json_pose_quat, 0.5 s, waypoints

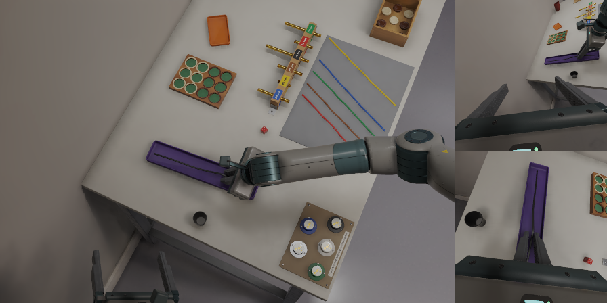R 757 -118 22, 45 7 -89, 32 -94 8, 14. L 726 221 296, 74 -39 -55, -65 -64 -41, 128. Base. Camera 407 215 1406, 27 -26 -93, -75 -66 -3
{"right": {"position": [0.757, -0.118, 0.022], "rotation": [0.003, 0.958, 0.168, 0.234], "gripper": 0.014}, "left": {"position": [0.726, 0.221, 0.296], "rotation": [0.007, -0.771, 0.424, -0.476], "gripper": 0.128}, "base": [0.000, 0.000, 0.000]}

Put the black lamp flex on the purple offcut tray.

{"right": {"position": [0.757, -0.117, 0.035], "rotation": [0.006, 0.957, 0.170, 0.234]}}
